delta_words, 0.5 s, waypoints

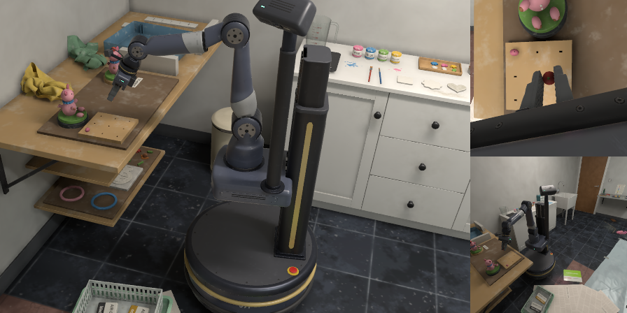R -402 963 1728, -50 87 0, -1 0 100, 18. Base. Camera 1095, 3 57 82, 100 -5 0

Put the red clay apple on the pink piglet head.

R left 125 up 68 away 5 cw 32 close 3 B500500500
